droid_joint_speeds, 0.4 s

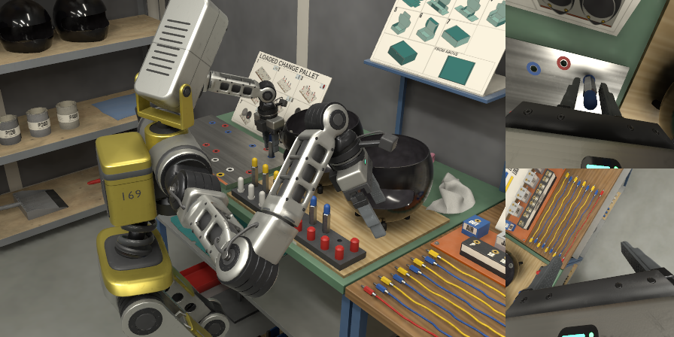R joints 159 90 -111 113 -96 115 -134, 338 -475 365, 43 -25 -87, -50 -86 0, 110. L joints 98 67 -113 80 93 -70 31, 483 455 60, 10 3 -99, 30 -95 0, 36. Torso joints 355. Base. Camera -184 -1278 954, 29 84 -47, 94 -33 -2

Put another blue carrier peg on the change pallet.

[0.00, 0.00, 0.00, 0.00, 0.00, 0.00, 0.00, 0.00, 0.09, 0.03, 0.05, 0.03, 0.00, -0.13, 0.00, 0.68, 0.000, 0.000, 0.000, 0.000]
